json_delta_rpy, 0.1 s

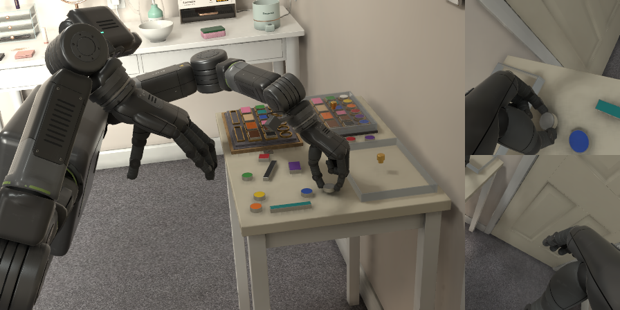R 369 -330 262, 0 0 -100, 100 0 0, 96, tips 15 -12 123, 21 106 124, 4 106 125, -13 107 122, -28 104 102. L 666 11 20, 1 -1 -100, -86 51 -2, 12, tips 15 -26 124, 15 -63 125, 6 -44 71, -10 -40 62, -21 -40 56. Base. Camera 478 -1168 684, -1 90 -44, 100 -2 -8

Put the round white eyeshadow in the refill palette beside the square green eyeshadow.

{"left": {"position": {"x": -4.4, "y": 20.8, "z": 2.8}, "rotation": {"roll": 0.2, "pitch": -0.3, "yaw": -0.5}, "grip": 0.00, "middle": {"middle_x": 0.0, "middle_y": 0.0, "middle_z": -1.5}, "little": {"little_x": -0.5, "little_y": 0.2, "little_z": -1.6}}}
